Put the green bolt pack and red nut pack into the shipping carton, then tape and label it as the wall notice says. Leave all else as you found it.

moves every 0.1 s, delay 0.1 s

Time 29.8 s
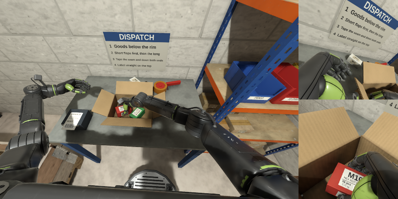C550 R452652355459589478455501589049t514516624i521580625m504580625r487581622l473583609e546593301 L406614370591541496495500400036t515479625i521428625m504428625r488427622l472425609e396598282 E503550

Rt500499500i500501500m500501500r500501500l500501500
R503498499t500498500i500503500m499503500r500503500l500502500
Rt500496500i500505500m500505500r500505500l500506500
Rt501491500i500509500m500508500r500508500
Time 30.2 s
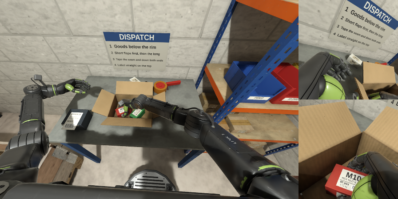C550 R452654355458588479455500589053t514513624i521582625m504582625r487582622l473584609e546594301 L406614370591541496495500400036t515479625i521428625m504428625r488427622l472425609e396598282 E503550

Rt501492500i500505500m500504500r500504500
Rt501496500i500501500m500501500
Rr501499500l500501500
Rt500501500
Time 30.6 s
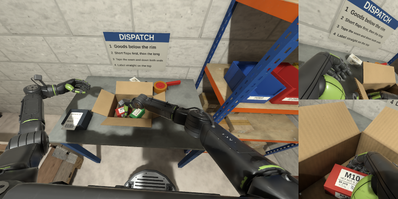C550 R453654355458588479455500589066t515506624i521587625m504587625r487588622l472590609e546593301 L405614370591541496495500400036t515479625i521428625m504428625r488427622l473425609e396598282 E503550

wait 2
R502480498503499502500t500489500i500511500m500511500r500511500l500510496
R504459497505497504500t500481499i500516500m500519500r500517500l499516492
R511446496506493506500l500514493
R518444492506488507500i500508498r500509499l500506497
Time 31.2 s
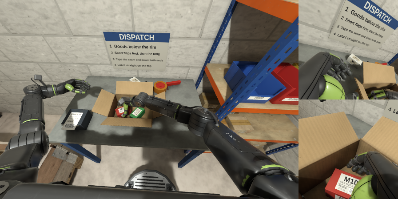C550 R453646355456588481453496588087t515496625i521598626m504598626r488598622l472599605e551592302 L406614370591541496495500400036t515479625i521428625m504428625r488427622l472425609e396598282 E503550

R526446487507485509500e544484505
R533451483509483510500e549487499
R542459480511482511500i500501500r500501500
R547465479512481512500
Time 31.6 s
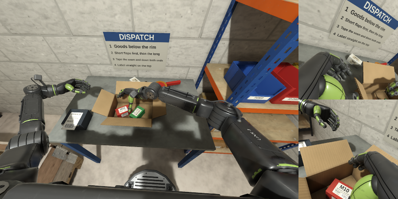C550 R463624350450584481438480575096t515488623i521606624m504606625r488606621l472605602e570586304 L405614370591541495495500400036t515479625i521428625m504428625r488427622l472425609e396598282 E503550

R551472480513481512500
R554476483515481513500
R556480487518482513500
R557484492520484513500
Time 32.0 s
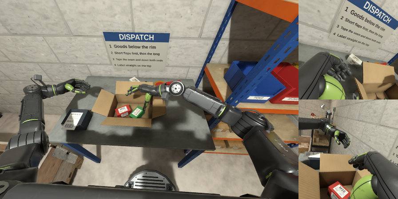C550 R483611342441579483426455550096t515487623i521606624m504606625r488607621l472605602e590590294 L405614370591541496495500400036t515479625i521428625m504428625r488427622l472425609e395598282 E503550

R556489494521487511500
R554494494523491508500
R547499490521494505500e520506474
R538503488517496503500e518502477
